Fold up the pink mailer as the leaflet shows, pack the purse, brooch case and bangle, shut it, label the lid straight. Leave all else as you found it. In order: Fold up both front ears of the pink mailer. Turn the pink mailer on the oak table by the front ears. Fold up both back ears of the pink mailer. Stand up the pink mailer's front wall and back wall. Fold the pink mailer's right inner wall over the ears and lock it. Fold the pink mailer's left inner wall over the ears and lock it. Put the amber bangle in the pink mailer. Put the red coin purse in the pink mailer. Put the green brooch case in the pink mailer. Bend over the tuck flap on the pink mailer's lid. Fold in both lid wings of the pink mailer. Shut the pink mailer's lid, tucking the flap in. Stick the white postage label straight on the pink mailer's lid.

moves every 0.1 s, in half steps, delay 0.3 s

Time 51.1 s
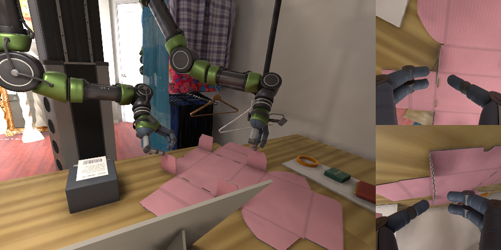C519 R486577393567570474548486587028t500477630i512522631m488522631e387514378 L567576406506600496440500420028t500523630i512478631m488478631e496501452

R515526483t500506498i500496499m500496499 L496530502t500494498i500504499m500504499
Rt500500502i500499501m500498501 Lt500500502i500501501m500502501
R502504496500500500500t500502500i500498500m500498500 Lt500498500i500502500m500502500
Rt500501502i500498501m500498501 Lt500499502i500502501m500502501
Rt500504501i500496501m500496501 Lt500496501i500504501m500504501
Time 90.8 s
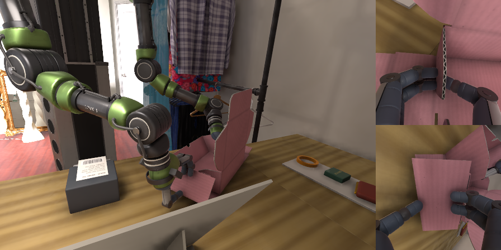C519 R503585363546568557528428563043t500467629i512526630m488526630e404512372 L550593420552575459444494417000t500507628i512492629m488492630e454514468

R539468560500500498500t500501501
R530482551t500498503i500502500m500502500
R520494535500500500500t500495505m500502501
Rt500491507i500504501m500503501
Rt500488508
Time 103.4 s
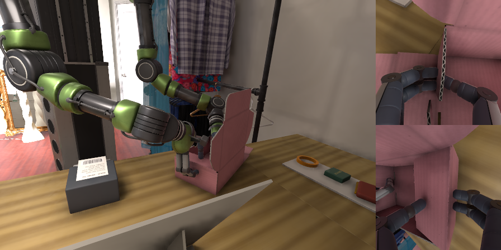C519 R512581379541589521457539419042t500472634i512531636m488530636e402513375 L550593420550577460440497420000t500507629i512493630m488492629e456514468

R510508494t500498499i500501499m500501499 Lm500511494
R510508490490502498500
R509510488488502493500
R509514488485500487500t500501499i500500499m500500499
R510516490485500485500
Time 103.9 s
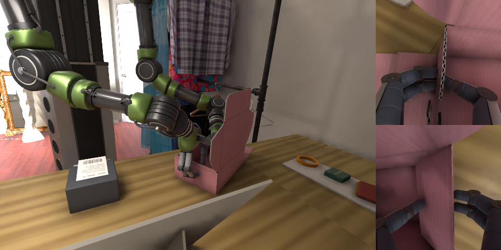C519 R513584379530595502449518416045t500469633i512531635m488531634e405512376 L550593421550577460440497420000t500507629i512493630m488492629e456514468

R510518490485500483500i500499499
R509520488485502483500
R509520486485502483500
R509516486485502483500
R509516488487502483500t500502499i500500499m500499499
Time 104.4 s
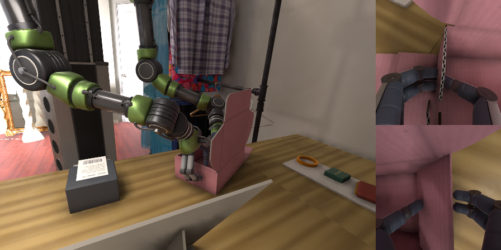C519 R516586377538592494450515415047t500467632i512531633m488531633e404512376 L550593421550577460440497420000t500507629i512493630m488492629e456514468

R509514488487500483500
Ri500500499
Ri500499499m500500499
Rt500502499m500500499
Ri500499499m500499499
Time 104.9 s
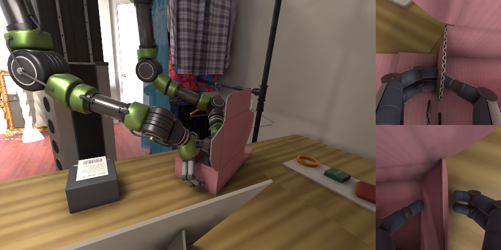C519 R518590374548587486450513414045t500468631i512531633m488530632e403512377 L550593421550577460440497420000t500507629i512493630m488492629e456514468

Rt500504497i500497498m500498498
Rt500508497i500494498m500494498
R500500500t500508497i500494498
Rt500507498m500495499
Rt500507498i500495499m500495499
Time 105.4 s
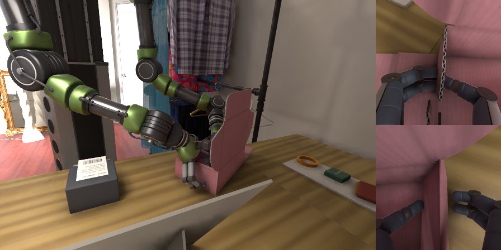C519 R519590373551585484451513414043t500469630i512529631m488529631e403513377 L550593421550577460440497420000t500507629i512493630m488492629e456514468

Rt500508497i500496499m500495499
Rt500508497i500495499m500495499
Rt500508497i500496499m500496499
Ri500496499m500496499 Lt500489493i500513488m500510495
Ri500496499m500496499
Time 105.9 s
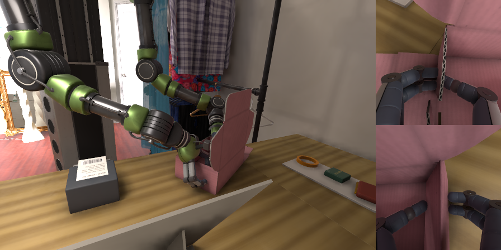C519 R519590373551585484451513414029t500476628i512522629m488522629e403512377 L550593421550577460440497420000t500507629i512493630m488492629e456514468

Rt500507497m500495499
R496502498498502500500t500506499i500497500m500497500
R494512496496504502500t500504499i500498500m500498500
R492520494494506502500t500503499i500499500m500499500
R492530492494506504500t500503499
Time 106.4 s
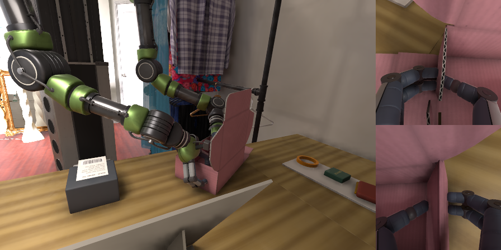C519 R519591373550585484451513414026t500478628i512520629m488520629e403512377 L550593420550577460440497420000t500507629i512493629m488492629e456514468

R492536492494504504500t500502500
R492538492494504504500i500501500
R492540494494504504500t500501500m500501500
R492538494t500501500
Rt500502500i500499500m500500501
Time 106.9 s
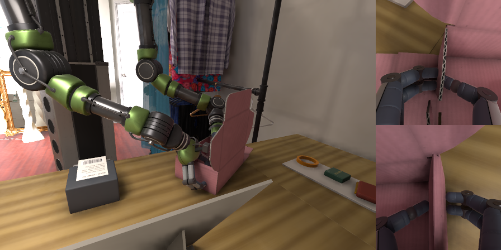C519 R519593372549585480448509415024t500479628i512520629m488519629e404512377 L550593421550577460440497420000t500507629i512493629m488492629e456514468

hold
Rt500501500m500499500
Rt500501500i500499501m500499500
Rm500499500
Rt500501500m500499500
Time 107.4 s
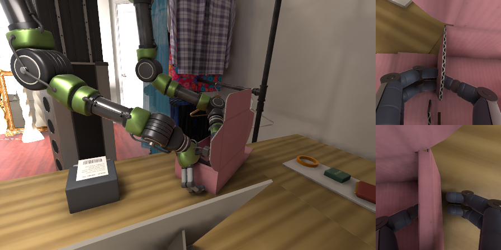C519 R517595371545587480447508416023t500480628i512520629m488520630e406512376 L550593420550577460440497420000t500507629i512492629m488492629e456514468

Rt500501500i500499500m500499500
Rm500499500
Rt500503500i500498500m500498500
R498518502490504496500t500507497i500495498m500495498
Rt500512493i500491496m500491496
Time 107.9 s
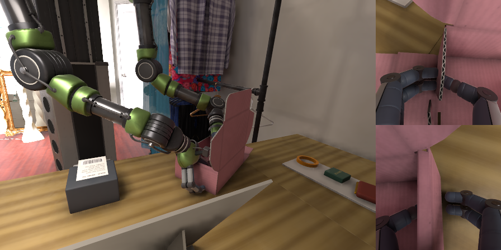C519 R517595371545587480447508415021t500481628i512519630m488519630e406512376 L550593420550577460440497420000t500507629i512492629m488492629e456514468

R498516502t500512492i500491495m500491495
Rt500512493i500491496m500491496
Ri500493498m500493498
Rt500510495
R500500500500500500500i500493498m500493498 L500500500500500500500
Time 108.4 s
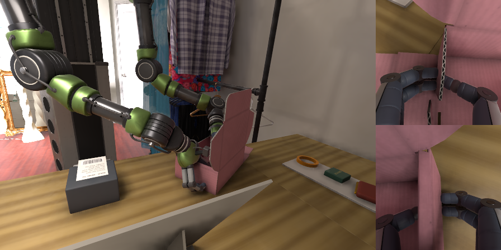C519 R517595371545587480447508415006t500488625i512511627m488511626e405512377 L550593420550577460440497420000t500507629i512493629m488492629e456514468

Rt500511494
Ri500492497m500492497
L500500500
R500502502 Lt500488493i500513490
L498502500
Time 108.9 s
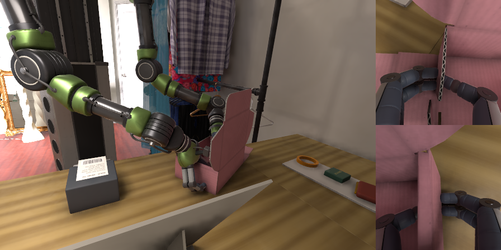C519 R517595371544587481447508415005t500488626i512511627m488511627e405512376 L550593421549578461440497420000t500507629i512493629m488492629e456514468

R496506500494504498500 L498506500496500496500
R494508498488506497500 L496512500494500494500
R492502496486506499500
R490496494486506499500t500512492
R494494492488506499500t500513492
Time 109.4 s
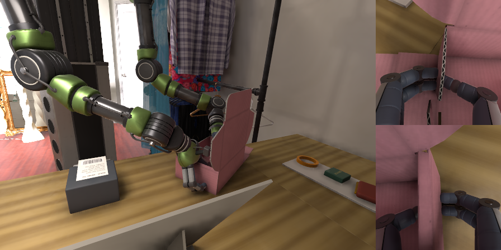C519 R518595371545587479447507416005t500488626i512510628m488510628e405512377 L550593421550577460440497420000t500507629i512493629m488492629e456514468

hold
hold
Rm500494497
R500500494494504498500
hold
